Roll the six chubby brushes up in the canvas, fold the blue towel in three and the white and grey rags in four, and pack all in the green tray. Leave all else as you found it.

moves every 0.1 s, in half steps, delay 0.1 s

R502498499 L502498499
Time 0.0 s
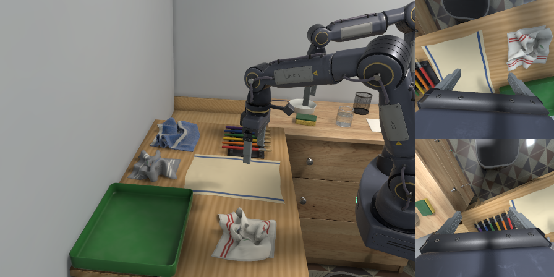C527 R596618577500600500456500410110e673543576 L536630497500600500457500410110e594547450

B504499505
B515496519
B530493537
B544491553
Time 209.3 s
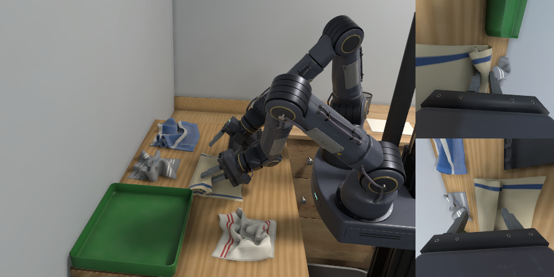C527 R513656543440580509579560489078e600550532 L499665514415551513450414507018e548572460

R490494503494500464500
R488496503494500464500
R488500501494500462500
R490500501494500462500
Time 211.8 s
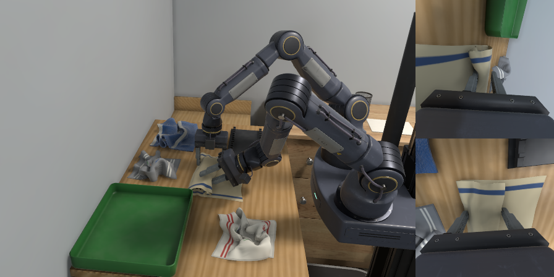C527 R506669544500600500599500485078e567565565 L499665514415551513449414507032e548572460

hold
L500496500
L500494500
L500492500
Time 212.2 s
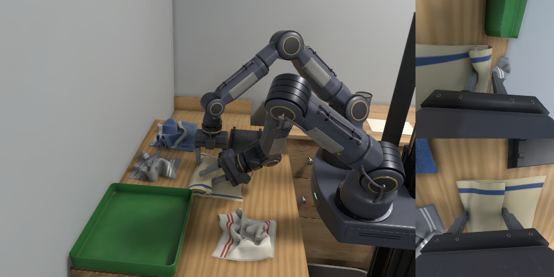C527 R506669544500600500599500485078e567565565 L499664514415551513449414507032e548571460

L506490500
L515488500
L524486498
L528484497501500502500
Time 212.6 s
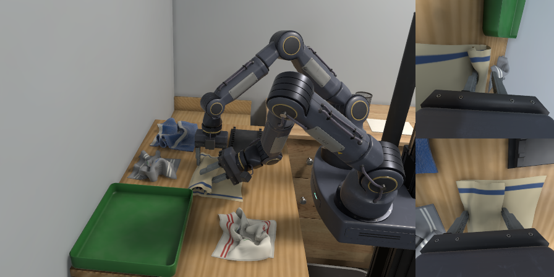C527 R506669544500600500599500485078e567565565 L501662514415551513449414507032e550569459

L530484496
L530484496
L526484497
L524486498499500502500
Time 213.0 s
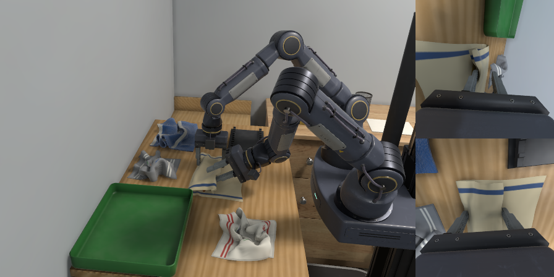C527 R506669544500600500599500485078e567565565 L506660513415550513450414507032e552567459

L518492499
L512494499
L508494500
hold
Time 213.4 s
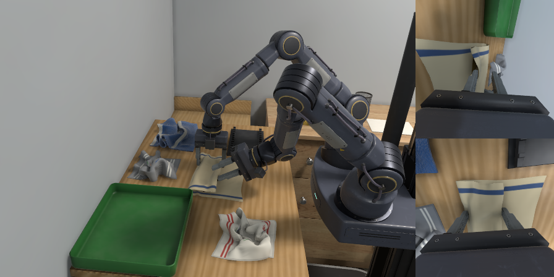C527 R506669544500600500599500485078e567565565 L509658512414550513451413507032e553565459

hold
L500500500
hold
hold
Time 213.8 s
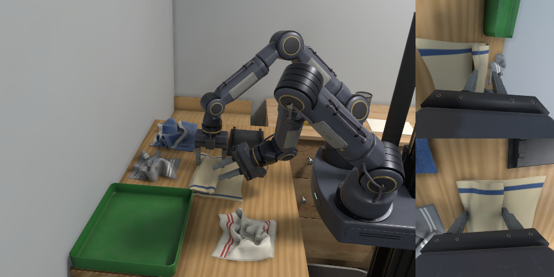C527 R506669544500600500599500485078e567565565 L510658512414550513451413507032e553565459

R500498500500500500527 L502498499499500496540
L502496499500500492540
R502498499 L500496500498500484540
R502496501 L498496501496498476540
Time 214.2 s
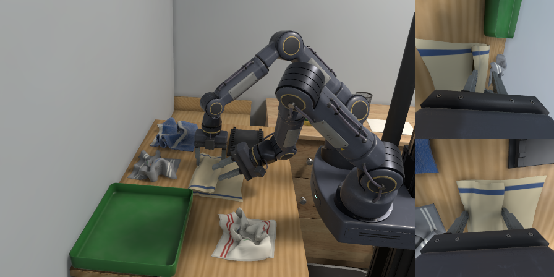C527 R506669544500600500599500485078e567565565 L510657512416553512447415508046e556563458

L498492501496498470540
R502494501 L498492501495500466537
R502494499 L498492501494500464500
R502494499 L498492501496500464500
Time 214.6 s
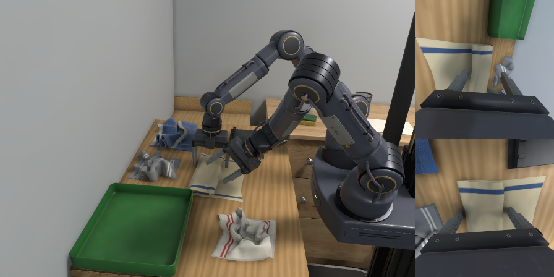C527 R506669544500600500599500485105e567565565 L509657512428569510432427510083e561558455

R502494499 L496492501497500466500
R502490499 L494494502496500464500
R502488499 L492498502494500464500
R500484500 L492500500494500462500
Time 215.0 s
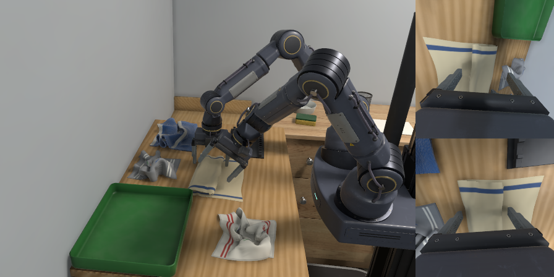C527 R506667544500600500599500485105e568564565 L507655513450586507414450512105e563557453

R500482500 L490502501494500462500
R500482500 L490502503496500464500
R502484501 L490502503496502464500
R502482501 L490504503496502464500
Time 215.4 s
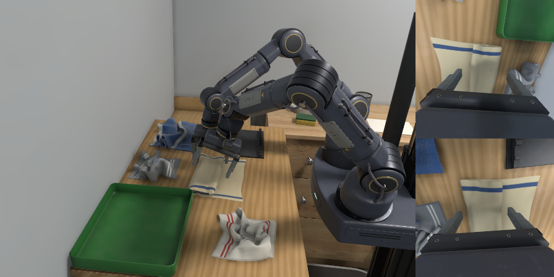C527 R506664544500600500599500485105e568563565 L505655513471596504405471513105e558562452

R502482499 L490510503496500470500
R502480499 L490516503497500474500
R502484499 L494516502497500482500
R502488499 L496514499497500488500
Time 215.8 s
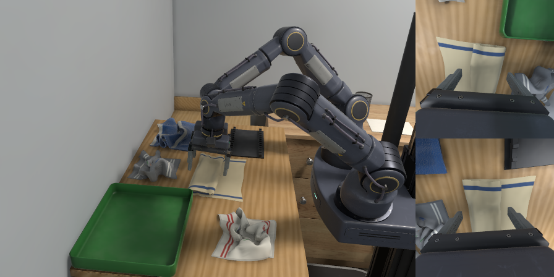C527 R506661544500600500599500485105e570562566 L502657514494600501401494514105e550571454

R502492499
R502496501
hold
hold
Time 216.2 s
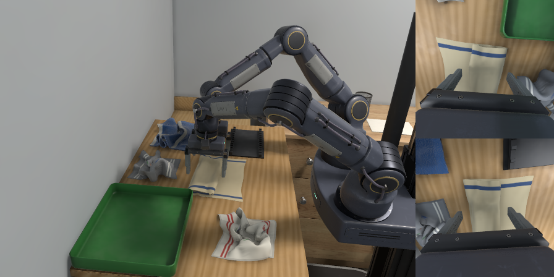C527 R506659544500600500599500485105e570561566 L501659513500600500401500515105e547574456

R502502499 L501502502
R502506499 L502506501
R502514499 L502512499
R502520501 L502520499
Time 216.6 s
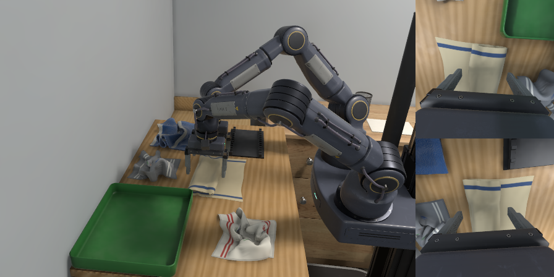C527 R506660544500600500599500485105e570562566 L501660514500600500401500514105e547574456

R504526501 L502526499
R504528501 L504530499
R504528499 L504528499
R502524499 L504524499
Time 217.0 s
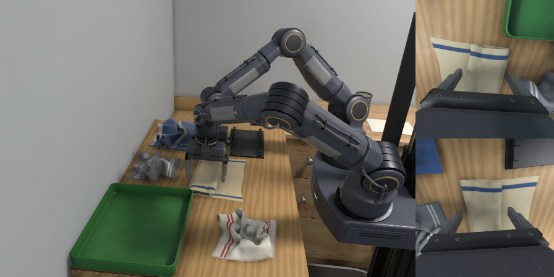C527 R506665544500600500599500486105e568564566 L501665513500600500401500515105e546576456

R502516501 L502514501
R502508501 L502508501
R502502499
R502500499 L502500499
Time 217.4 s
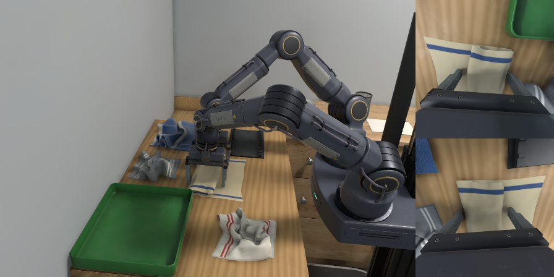C527 R506669544500600500599500485105e567565565 L502669514500600500401500514105e545577457

hold
hold
R496498501500500500493 L498498501500500500493
R492498502 L492498502
R490498503 L490500503
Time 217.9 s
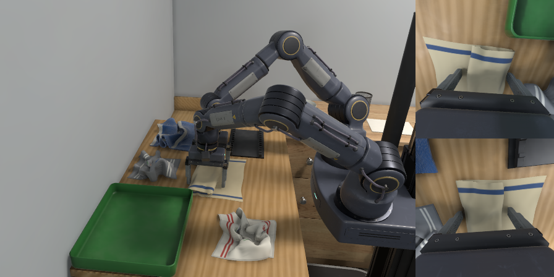C527 R505669544500600500599500485105e566566565 L501669514500600500401500514105e544578457

R492498502 L492500500
L496498501
R500500500500500500493 L498498501500500500493
hold
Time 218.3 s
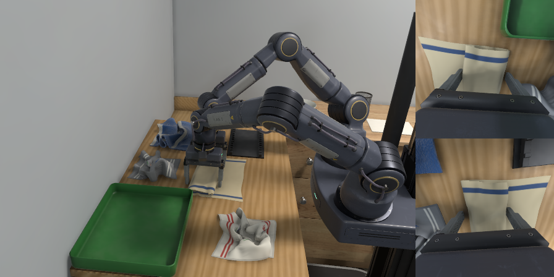C527 R504669544500600500599500485098e566567565 L499670514500600500401500514098e544578458

R502498499501500502493 L502498499500500500493
R502498499
R502498499500500500494 L502498499500500500493
hold
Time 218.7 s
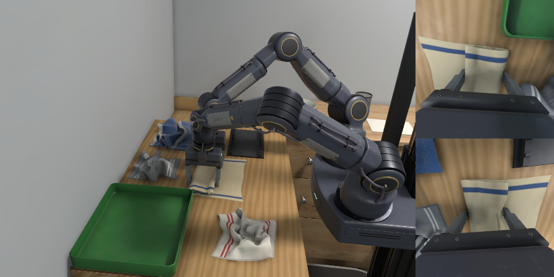C527 R504669544500600500599500485084e566566565 L499669514500600500401500514084e544579458

hold
hold
R496498501500500500493 L498498501500500500493
R490498501 L492498502
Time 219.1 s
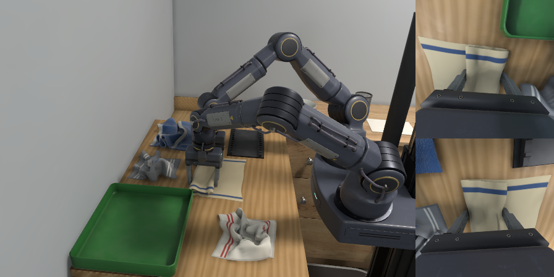C527 R504669544500600500599500485072e565567565 L499669514500600500401500514071e544579458

R488498501500500500493 L488500503500500500493
R490498503 L490500503
R494498502501500502493 L494498502501500502493
hold
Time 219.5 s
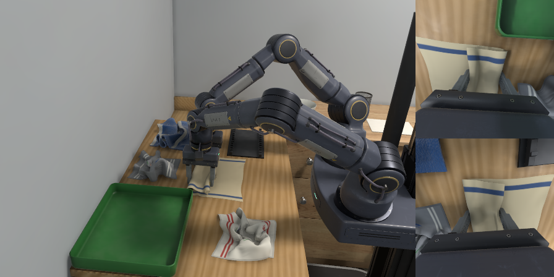C527 R501669545500600500599500485065e564568565 L497669514500600500401500514064e543580459

R504500499500500500497 L504500499500500500497
hold
L502498499
hold
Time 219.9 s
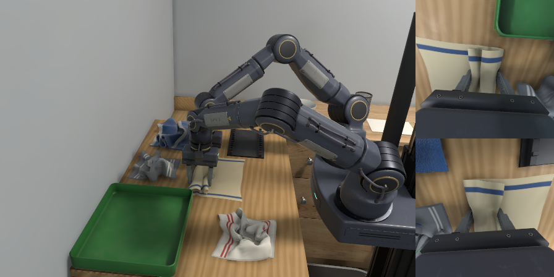C527 R501669544500600500599500486055e564568565 L497670514499600500401499514056e543580459

R501500502500500500493 L500498500500500500493
R494500502 L494498502
R490498503500500500493 L492498502500500500493
R490498501 L490498503
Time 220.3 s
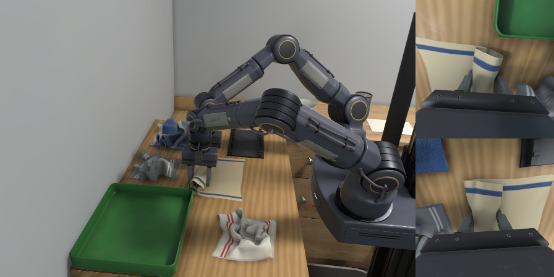C527 R500670545500600500599500486048e564569565 L496669514500600500401500514049e543580459

R494498502500500500493 L492498502500500500493
hold
R502498501 L504500501500500500490
hold
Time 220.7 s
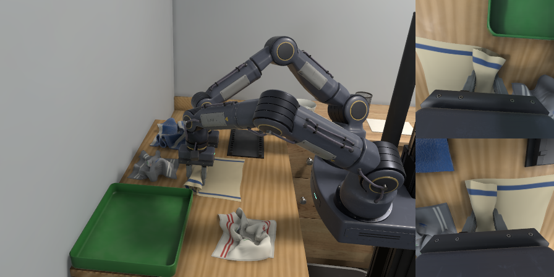C527 R498670545500600500599500486034e563570565 L494669515500600500401500514035e542581460

L502498499500500500509
hold
hold
hold
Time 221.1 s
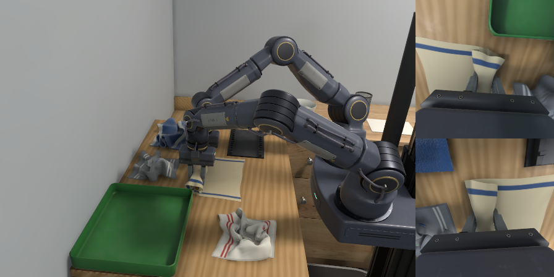C527 R499669545500600500599500486034e563570565 L494669515500600500401500514031e542581460

hold
hold
hold
hold
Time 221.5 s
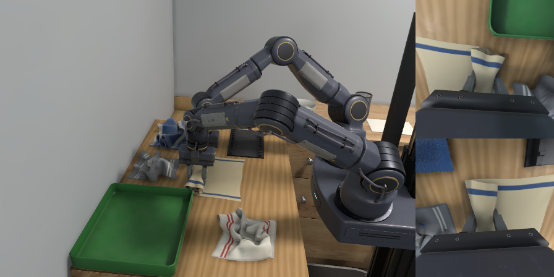C527 R499669545500600500599500486034e563570565 L494669515500600500401500514036e542581460

hold
R500498500500500500497 L500500500500500500497
R498498501 L498500501
R496500501 L496498501
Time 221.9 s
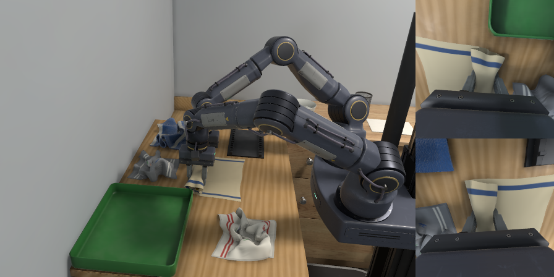C527 R498669545500600500599500486034e563570565 L494669515500600500401500514036e542581460

R496500501 L496498501
L498498501500500500497
hold
L502498499500500500497
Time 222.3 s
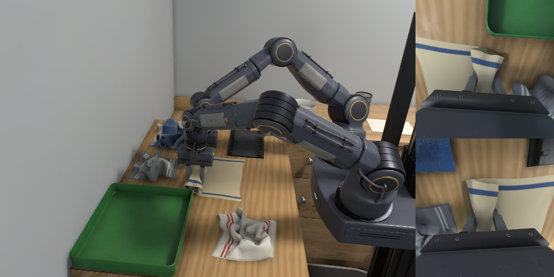C527 R497669545500600500599500486034e562571565 L493669515500600500401500514030e542582460

R502498499501500502497
L502498499500500500497
R502498499500500500497 Le497508497
hold
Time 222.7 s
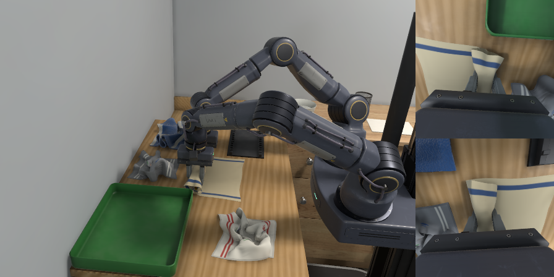C527 R497669545500600500599500486030e562570565 L493669515500600500401500514028e542582460

R502500501500500500497
R502498501
hold
hold
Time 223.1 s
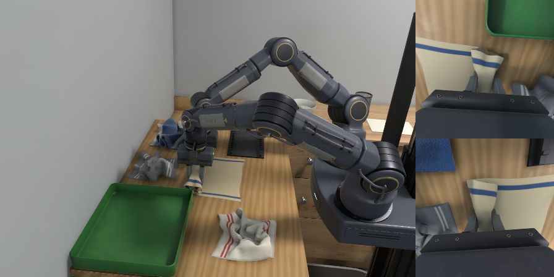C527 R497669545500600500599500486027e562571565 L493669515500600500401500514028e542583460

R502498499499500504500 L502498499499500504500
R502498499500500508500 L502498501500500508500
R504496501502500514500 L504496501502500516500
R504494501504500522500 L504494501504500522500
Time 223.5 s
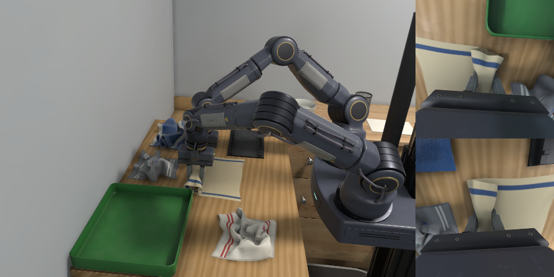C527 R497669545497600500599503486027e563570565 L493669515498600500401498514028e542581459

R504492499503500528500 L504492499503500528500
R504490499505500532500 L504492499503500532500
R504492501505500534500 L504490499505500534500
R504492501505500534500 L504490499505500534500
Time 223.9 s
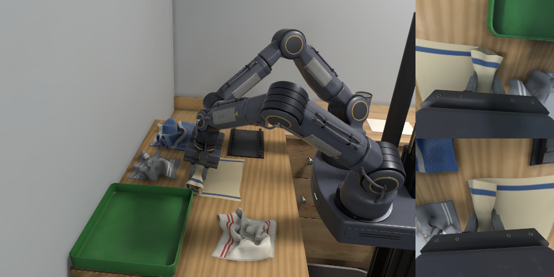C527 R498668545476597504596524486027e571561561 L493668515476597503404476514028e549572457

R504492501505500534500 L504492499505500534500
R504492501505500534500 L502492501503500534500
R504492501505500534500 L504492499503500534500e523470523
R504492499505500532500 L504492499505500534500
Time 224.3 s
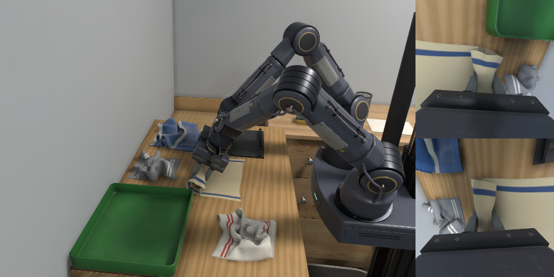C527 R498667545453588507587547487027e579557548 L494667515453588506413453513028e554564461

R504494499504500530500 L504494499504500530500
R504494501503500526500 L504494499503500526500
R502494501503500518500 L502494501503500520500
R502494501501500512500 L502494501501500512500
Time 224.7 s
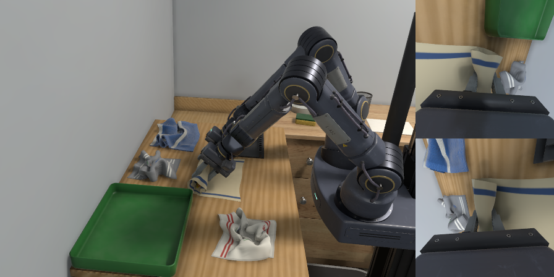C527 R499666545438578509577563489027e584559532 L494666514438578509423437511027e556562463

L501496502502500506500
R502498501501500502500
hold
L502498499
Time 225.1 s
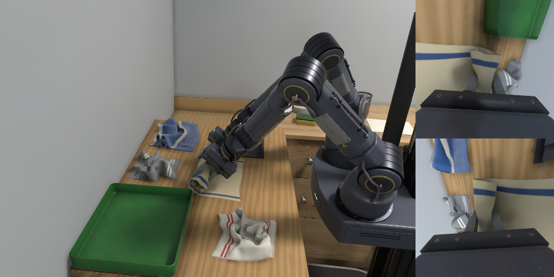C527 R499666545434574509573567489027e586561525 L494665515434574510427433510027e556562463

R502498499499500498540 L502498499498500499540
R506496498499500488540 L506494498497500488540
R512492499496500478540 L510490499496500478540
R515490500497500472540 L513488501497500474539
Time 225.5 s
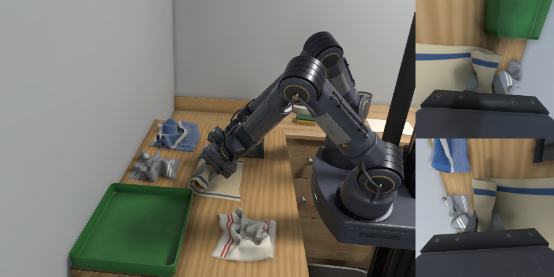C527 R499666545436576509576565489027e585560529 L495665514436576509424436511031e557562463

R513492501497500472540 L515494500497500472500
R508498500497500472500 L510500499497500472500
R504504501496500470500 L504504501496500470500
R502508499496500470500e464516559 L502510499496500470500
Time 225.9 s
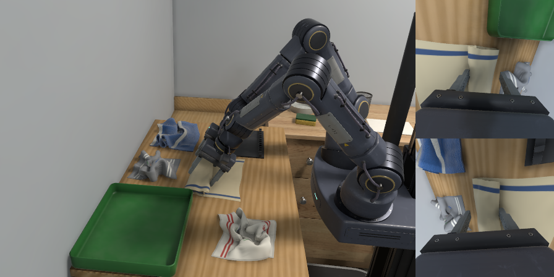C527 R501664545452588507587548487067e581554551 L497664514452587507413452513070e557561461

R502510499495500472500 L502510499496500470500
R504510499495500472500 L504510499497500472500
R502510501497500472500 L504510501497500472500
R502510499496500470500 L502510501497500472500
